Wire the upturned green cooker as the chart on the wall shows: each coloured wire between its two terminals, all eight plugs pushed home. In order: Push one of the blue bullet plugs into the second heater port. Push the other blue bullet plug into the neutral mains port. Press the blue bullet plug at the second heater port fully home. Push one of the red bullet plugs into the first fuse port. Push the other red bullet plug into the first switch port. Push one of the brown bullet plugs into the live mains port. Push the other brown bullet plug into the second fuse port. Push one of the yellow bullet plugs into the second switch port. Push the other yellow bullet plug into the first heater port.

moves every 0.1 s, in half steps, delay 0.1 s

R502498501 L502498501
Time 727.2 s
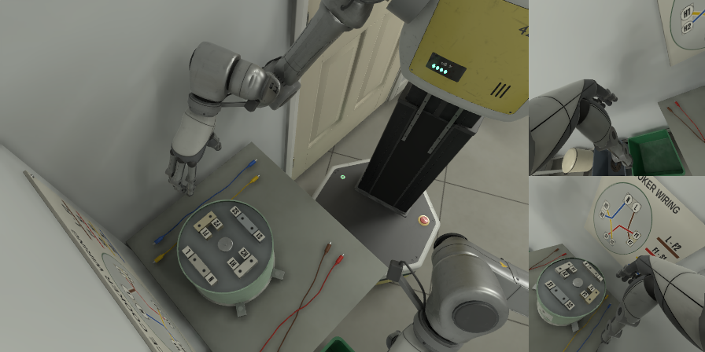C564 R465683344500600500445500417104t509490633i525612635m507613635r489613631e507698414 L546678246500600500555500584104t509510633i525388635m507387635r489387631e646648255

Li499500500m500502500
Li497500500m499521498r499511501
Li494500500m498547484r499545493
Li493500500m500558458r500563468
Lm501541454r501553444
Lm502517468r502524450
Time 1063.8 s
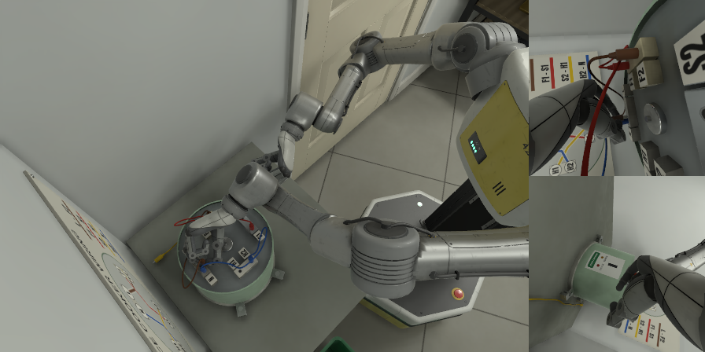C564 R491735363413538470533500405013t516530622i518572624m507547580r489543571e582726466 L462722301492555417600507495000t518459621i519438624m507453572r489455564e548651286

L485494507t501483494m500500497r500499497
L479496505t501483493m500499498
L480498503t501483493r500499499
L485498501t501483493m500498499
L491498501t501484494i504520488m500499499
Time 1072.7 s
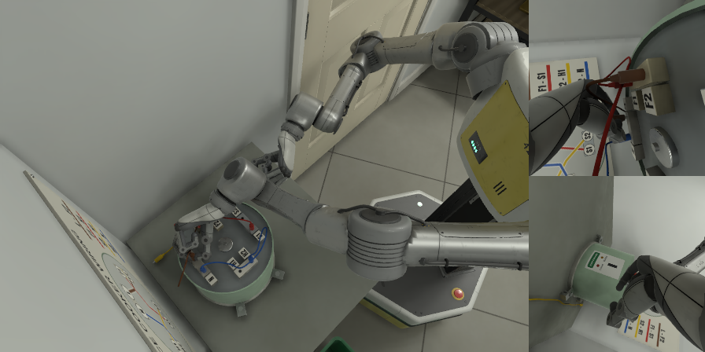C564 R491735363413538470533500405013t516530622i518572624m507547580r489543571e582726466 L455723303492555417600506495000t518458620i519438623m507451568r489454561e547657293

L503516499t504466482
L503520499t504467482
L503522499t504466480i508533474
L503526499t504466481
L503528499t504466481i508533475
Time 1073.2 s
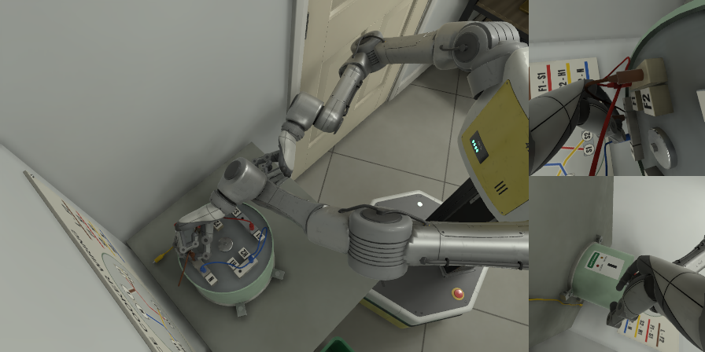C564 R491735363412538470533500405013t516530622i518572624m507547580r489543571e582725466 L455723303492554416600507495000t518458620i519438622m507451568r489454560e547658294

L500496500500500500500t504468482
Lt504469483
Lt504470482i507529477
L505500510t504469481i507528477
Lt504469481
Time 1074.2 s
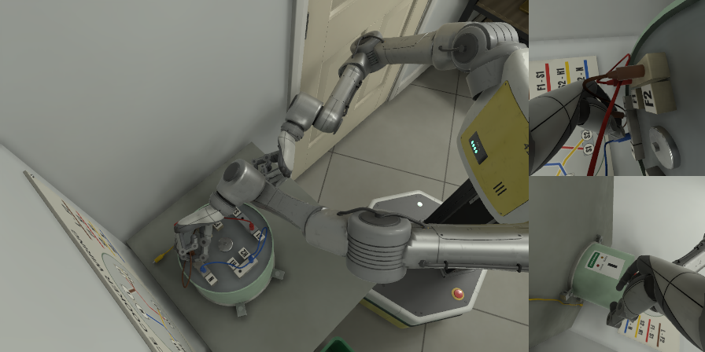C564 R491735363413538470533500405013t516530622i518572624m507547580r489543571e582725466 L455723302493554416600507495000t519453620i520443622m507451567r489454560e547657293

L505502504t504468479
L504502501t504468479
Lt504468479
Lt504468479
Lt504468479
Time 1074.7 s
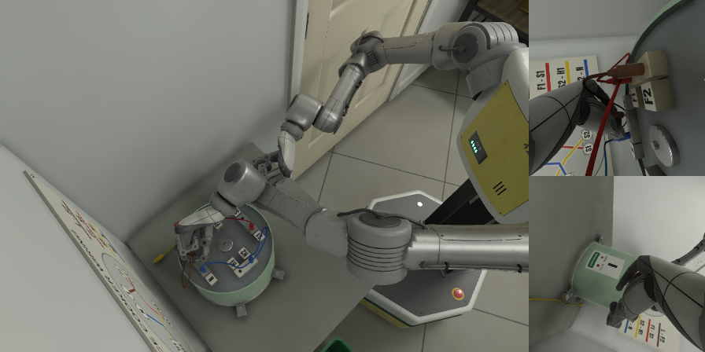C564 R491735363413538470533500405013t516530622i518572624m507547580r489543571e582725466 L455723302492554416600507495000t519453620i520443622m507451567r489454560e547657292

Lt504468479
Lt504468479
L504502501t504468479
L504502501504502499500t504468479
L504500499511502500500t504468479
L503500499515500501500t504468479
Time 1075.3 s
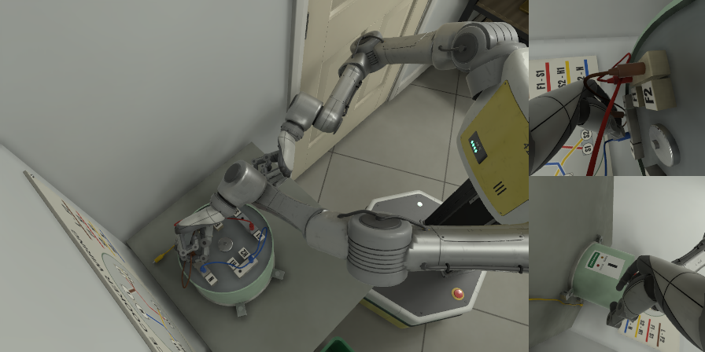C564 R491735363413538470533500405013t516530622i518572624m507547580r489543571e582726466 L455723302492558419600507495000t519453620i520443622m507451567r489454560e547656290

L503500499516500502500t504468479
L505500498516500502500t504468479i507530475
L504500499516500502500t504468479
L503500499512500502500t504468479
L503500499508500501500t504468479
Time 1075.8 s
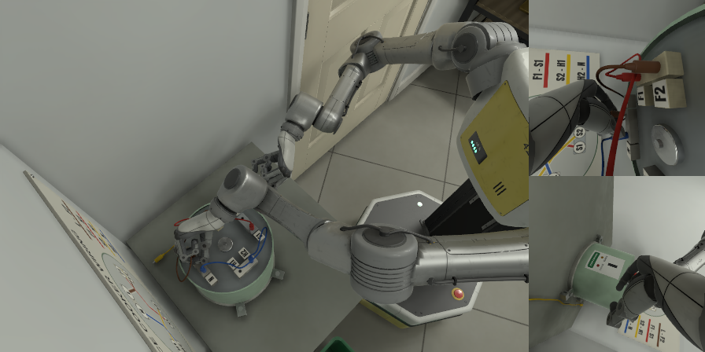C564 R491735363413538470533500405013t516530622i518572624m507547580r489543571e582725466 L455724301491567426600509496000t519453620i520443622m507451567r489454560e548654284

L504500501t504468479
Lt504468479
L503500503502500501500t504469479
Lt504469479
L504500501502500501500t504468479
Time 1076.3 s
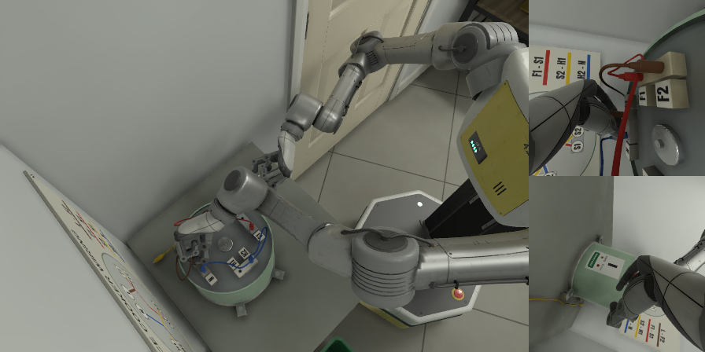C564 R491735363413538470533500405013t516530622i518572624m507547580r489543571e582725466 L455724301491569428599510497000t519453620i520443622m507451567r489454560e548654283

L504500501506496500500t504468479
L503500499510492502500t504468479
L503500497514490503500t504468479
L505500498516488504500t504468479e501502498
L505502498516486504500t504468479
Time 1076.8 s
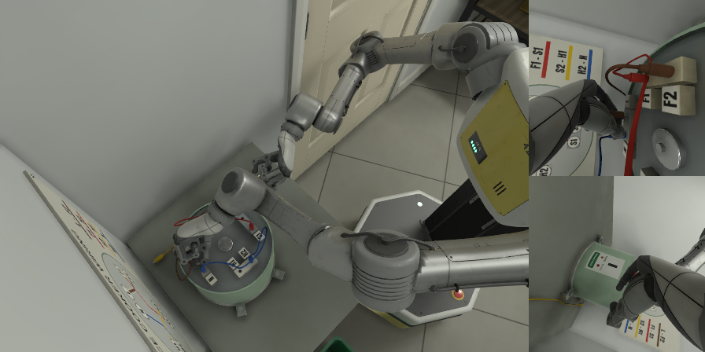C564 R491735363413538470533500405013t516530622i518572624m507547580r489543571e582726466 L456724300495575434599511505000t519452620i520443622m507451567r489454560e548654281

L503502499514488503500t504469479
L503502499510492502500t504469479
L504502499506496502500t504468479
L504502501504498501500t504468479
L502504501t504469479
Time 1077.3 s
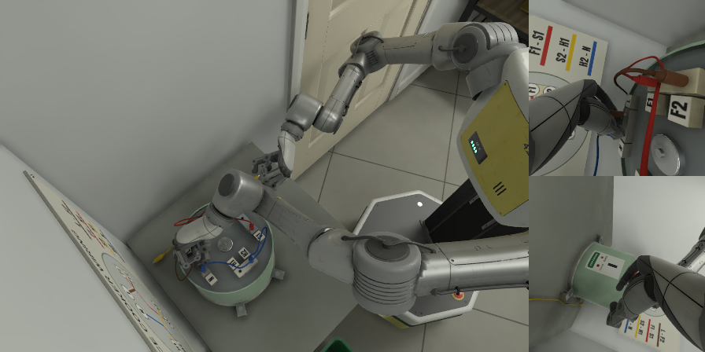C564 R491735363413538470533500405013t516530622i518572624m507547580r489543571e582726466 L456725300498580440598513513000t519452620i520443622m507451567r489454560e548654280

Lt504469479
Lt504469479
Lt504468479
Lt504468479
Lt504469479
L504504501t504469479
L504506501t504469479
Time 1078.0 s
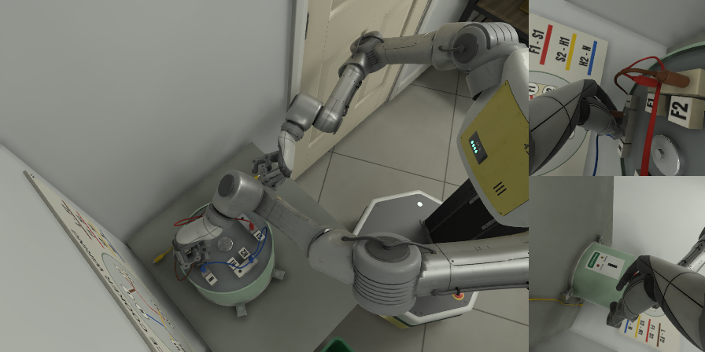C564 R491735363413538470533500405013t516530622i518572624m507547580r489543571e582726466 L456725300498580441598513513000t519452620i520443622m507451567r489454560e548655280

L502508501t504469479
L502508501t504469479
L502510501t504468479
Lt504468479
Lt504469479
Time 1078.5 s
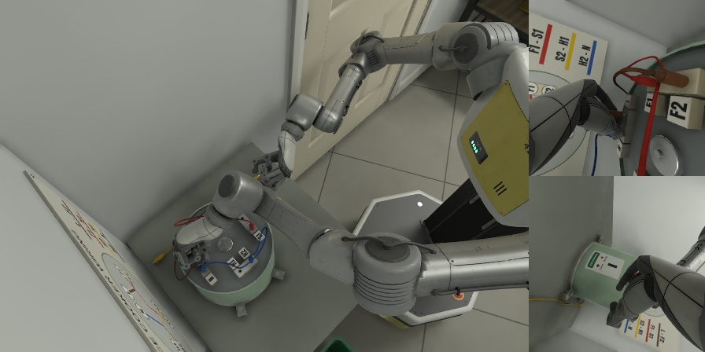C564 R491735363413538470533500405013t516530622i518572624m507547580r489543571e582726466 L456726300498581441598513513000t519452620i520443622m507451567r489454560e548655280

L504508501t504469479
Lt504468479
Lt504468479
Lt504469479
L504510501t504469479
L504512501t504469479
Lt504468479
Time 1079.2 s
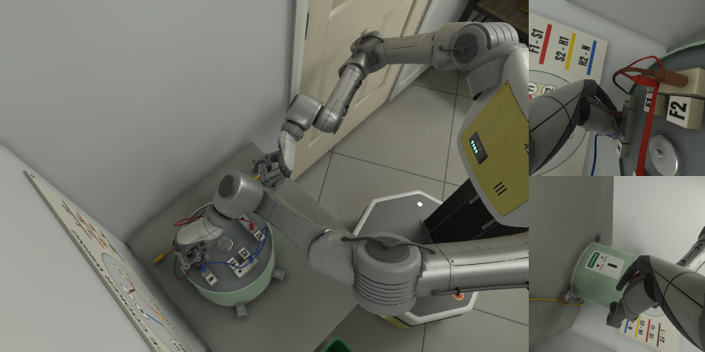C564 R491735363413538470533500405013t516530622i518572624m507547580r489543571e582726466 L456726300497581441598513513000t519452620i520443622m507451567r489454560e548655280

L502514501t504468479
L502516501t504469479
L504518501t504469479
Lt504468479
L504518501t504468479
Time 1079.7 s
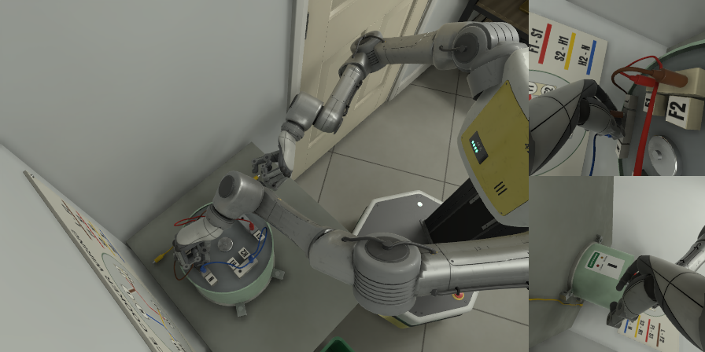C564 R491735363413538470533500405013t516530622i518572624m507547580r489543571e582726466 L456726300497581441598513513000t519452620i520443622m507451566r489454560e548656280

Lt504468479
Lt504468479
Lt504468479
Lt504468479
Lt504468479
L504520499t504468479
Lt504468479
L504522501t504469479
Lt504469479
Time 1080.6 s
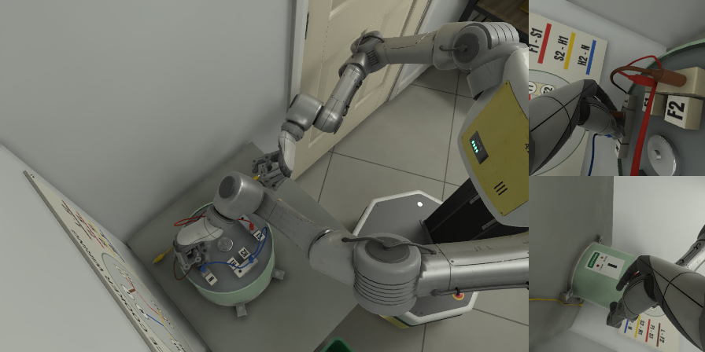C564 R491735363413538470533500405013t516530622i518572624m507547580r489543571e582726466 L456726300497581441598513513000t519453620i520443621m507451566r489454560e548656280

L504524501t504468480
Lt504468480
Lt504468480
Lt504469480
Lt504468480
Lt504468480
Lt504468480
L504518501t504468480
L504510501t504468480
L504504501t504468480
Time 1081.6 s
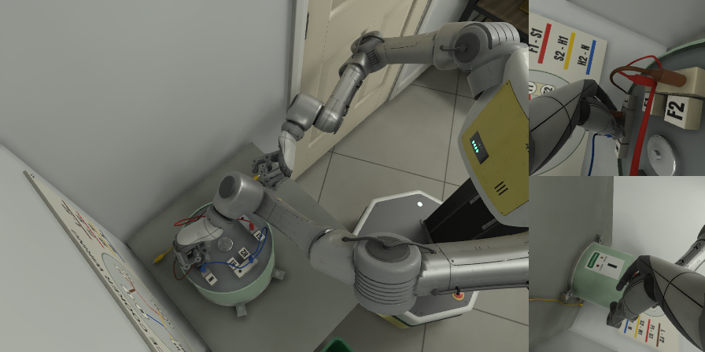C564 R491735363413538470533500405013t516530622i518572624m507547580r489543571e582726466 L456726300497581441598513513000t519453620i520443621m507451567r489454560e548656280

L504498501496500499500t504468479
L500494500491504497500t504468479
L496490499483506494500t504468479
L498488499476508491500t504468479e496500539
L499490502471510487500t504468479
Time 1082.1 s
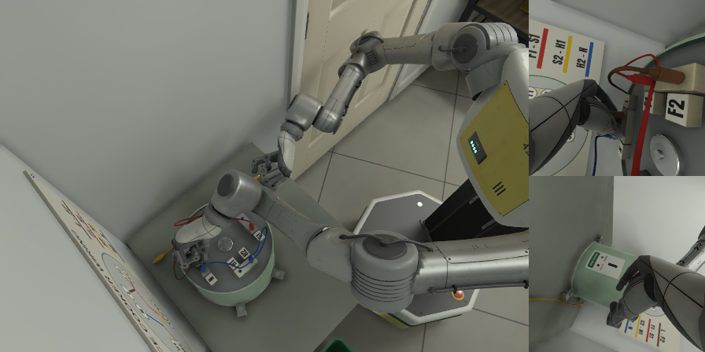C564 R491735363413538470533500405013t516530622i518572624m507547580r489543571e582725466 L455725300498573432599509508000t519452620i520443622m507451567r489454560e548655284

L501490503469512487500t504469479
L502492501470512489500t504469479
L502494501477508492500t504469479
L502496501485506495500t504469479
L503498499492502497500t504469479
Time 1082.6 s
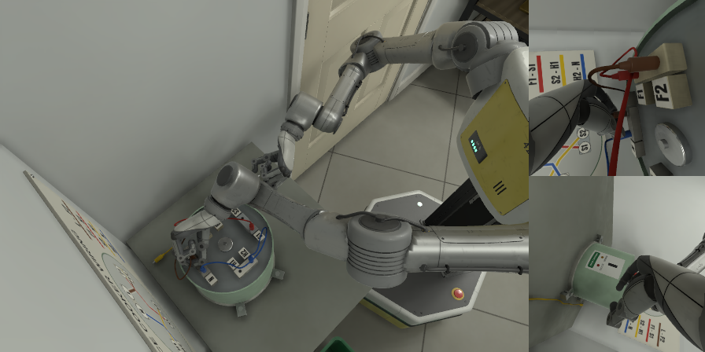C564 R491735363413538470533500405013t516530622i518572624m507547580r489543571e583725466 L455723300498557418600501498000t519452620i520443622m507451568r489454560e547657292

Lt504469479
L504498499500500500500t507470480i507530475
Lt505475484i506526480m500499497r500499498
L503498499t504480488i505521485
Lt504483490i505518487m500500498
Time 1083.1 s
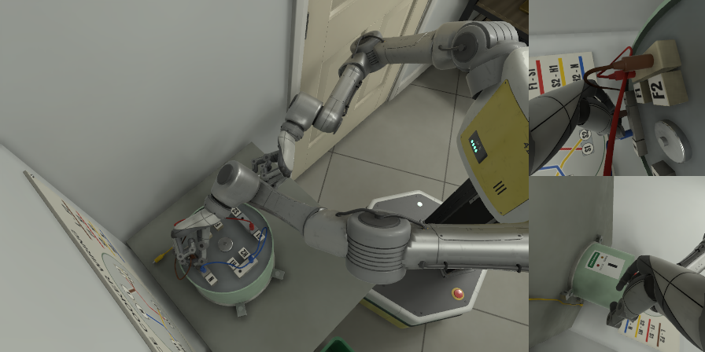C564 R491735363413538470533500405013t516530622i518572624m507547580r489543571e583725466 L455723300498555416600500498000t519453620i520444621m507450565r489453559e547657292

Lt502492495i503509493m500501503r500501502
Lt499508500i500493500m500504508r500503508
Lt497518502i497483503m499502512r500503511
Lt497519503i494482503m499500507
Lt498512502i497489502m500499507r500501505
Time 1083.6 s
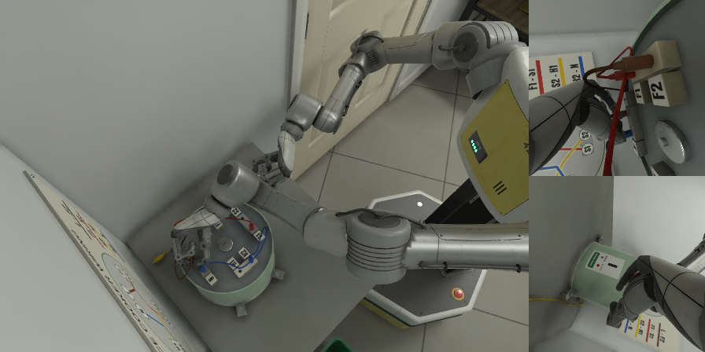C564 R491735363413538470533500405013t516530622i518572624m507547580r489543571e583725466 L455723300498555416600500498013t516469622i519427624m506453576r489456570e547657292

Lt500503500i499498500m500499505
Lt500500501m500500505
L503500497t500499501i499502500
L503500499t500498501
L503500503i499502500m500499502
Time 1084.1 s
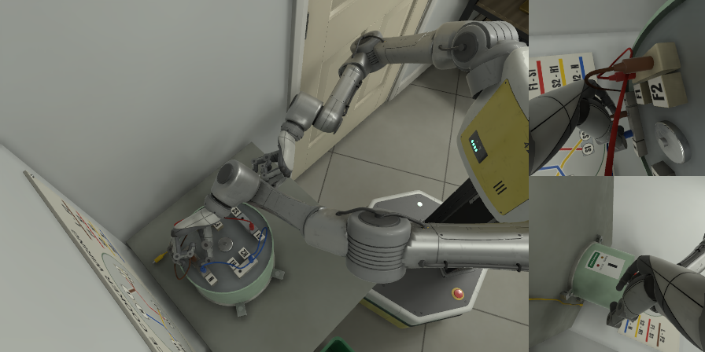C564 R491735363413538470533500405013t516530622i518572624m507547580r489543571e583725466 L455723300498555416600500498013t516469622i518428624m507454581r489457571e547657293

L504500508t500498500i500502500
L502502511t500499500m500499501
L502502511t500500499
L503500510t500501500
L504498508i500501500m500500499
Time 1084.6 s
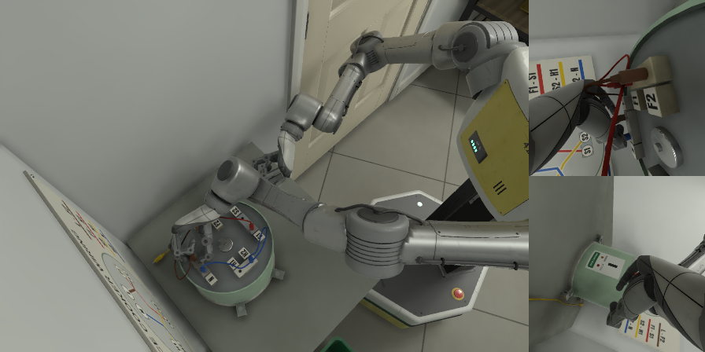C564 R491735363413538470533500405013t516530622i518572624m507547580r489543571e583725466 L455724303498555416600500498011t517468622i518429624m507453582r489457571e547659295

L505498504
Lm500500499
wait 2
L503496499t500498500i500502500
L502494501t501495500i501505500
Lt501495500
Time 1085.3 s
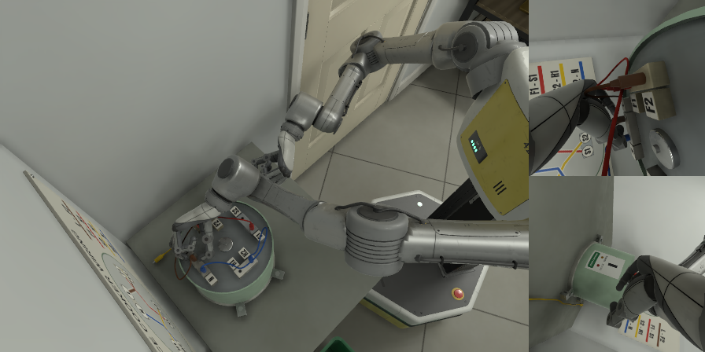C564 R491735363413538470533500405013t516530622i518572624m507547580r489543571e583725466 L455723304498555416600500498010t517468622i518431624m507453581r489457571e547659296

Lt501495500i500505500
Lt501495500i500505500
Lt501495500i500505500
Lt500499500i501506500
Lt500496498i500503498m500500499
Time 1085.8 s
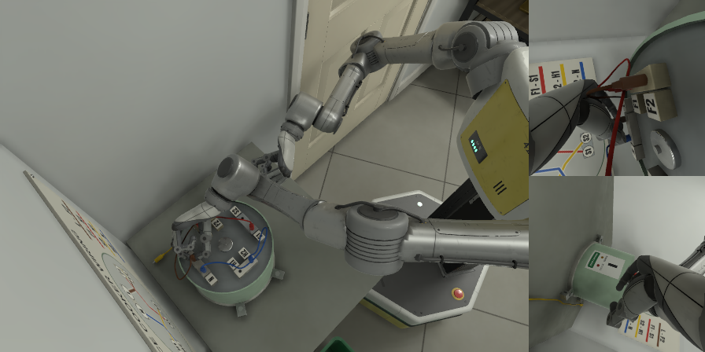C564 R491735363413538470533500405013t516530622i518572624m507547580r489543571e583725466 L455723304498555416600500498000t518462623i519437625m507453581r489457571e547659296

Lt501491496i502508495m500500497r500499498
Lt501486494i502512492m500500496r500500497
Lt501486494i502513493r500500497
Lt501486495i502512494m500500497r500500497
Lt501487495m500500497r500500497
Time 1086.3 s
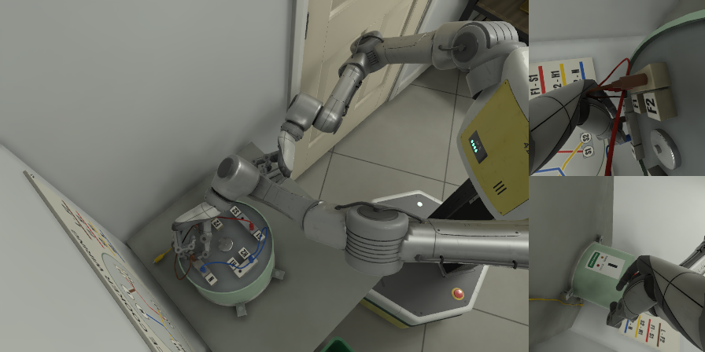C564 R491735363413538470533500405013t516530622i518572624m507547580r489543571e583725466 L455723304498555416600500498000t518460622i519439623m507453576r489456567e548659296

Lt501487495m500500497r500500497
Lt501483493i503516491m500500497r500499497
Lt503472486i506525482m500500497r500499497
L503500499t505465479i507532474m500500497
L503502497t505464478i504532474m500500497r500499498
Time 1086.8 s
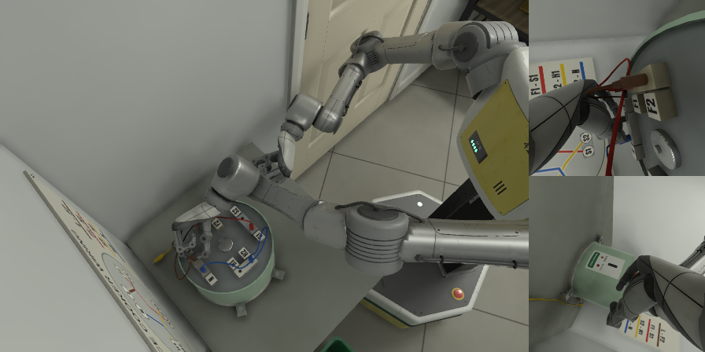C564 R491735363413538470533500405013t516530622i518572624m507547580r489543571e583725466 L455723304498555416600500498000t518460622i521440623m507453572r489455563e548659296

L503502497t505463478m500499497r500499498
L501504496t505463478
L501508496t505464478r500499499
L501510498t505464477
L501514498t505464477
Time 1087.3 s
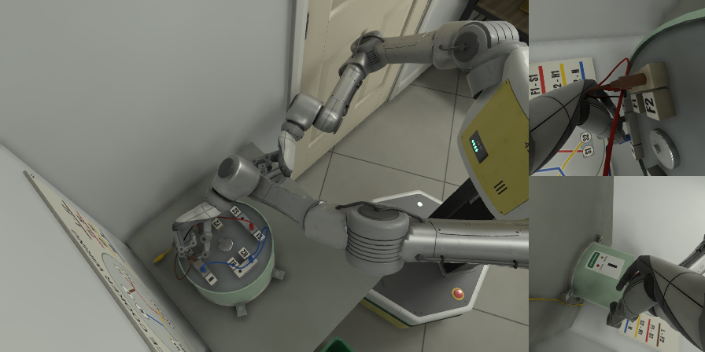C564 R491735363413538470533500405013t516530622i518572624m507547580r489543571e582725466 L455723304498555416600500498000t518459622i520439623m507452568r489454561e548660296

L503516497t505464478
L503518497t505463477
L501520496t505464477
L501522496t505464477i508532474
L501526496t505464477m500500499
